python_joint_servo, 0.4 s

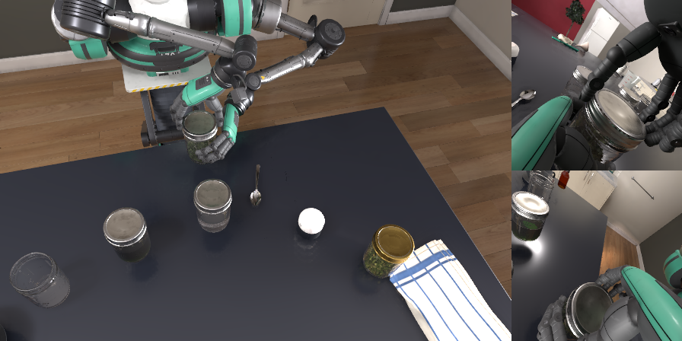R joints 136 -7 -112 74 -52 115 -11, 417 35 167, 0 0 -100, -19 -98 0, 81, tips 14 0 125, 22 96 125, 4 96 125, -13 91 122, -27 91 109. L joints 42 70 -54 143 11 -29 135, 418 21 101, 14 -94 -31, -99 -14 0, 66, tips 15 -4 124, 21 -84 125, 4 -86 125, -12 -88 121, -27 -87 109. Torso joints 224. Camera 1085 -60 887, -56 21 -80, 28 96 6
right.servo_j([2.380, -0.130, -1.963, 1.298, -0.910, 2.010, -0.184])
right.gripper.move(0.081)
right.move_thumb(0.014, 0.000, 0.125)
right.move_index(0.022, 0.096, 0.125)
right.move_middle(0.004, 0.096, 0.125)
right.move_ring(-0.013, 0.091, 0.122)
right.move_little(-0.027, 0.091, 0.109)
left.servo_j([0.729, 1.214, -0.950, 2.503, 0.185, -0.510, 2.359])
left.gripper.move(0.066)
left.move_thumb(0.015, -0.004, 0.124)
left.move_index(0.021, -0.084, 0.125)
left.move_middle(0.004, -0.086, 0.125)
left.move_ring(-0.012, -0.088, 0.121)
left.move_little(-0.027, -0.087, 0.109)
torso.move(0.224)

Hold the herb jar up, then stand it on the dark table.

right.servo_j([2.322, -0.114, -2.089, 1.091, -0.470, 1.993, 0.485])
right.gripper.move(0.066)
right.move_thumb(0.018, 0.044, 0.119)
right.move_index(0.019, 0.069, 0.124)
right.move_middle(0.005, 0.081, 0.124)
right.move_ring(-0.012, 0.085, 0.121)
right.move_little(-0.027, 0.092, 0.109)
left.servo_j([0.736, 1.216, -0.949, 2.506, 0.196, -0.515, 2.359])
left.gripper.move(0.051)
left.move_thumb(0.019, -0.047, 0.117)
left.move_index(0.021, -0.059, 0.122)
left.move_middle(0.004, -0.072, 0.122)
left.move_ring(-0.012, -0.082, 0.121)
left.move_little(-0.027, -0.082, 0.110)
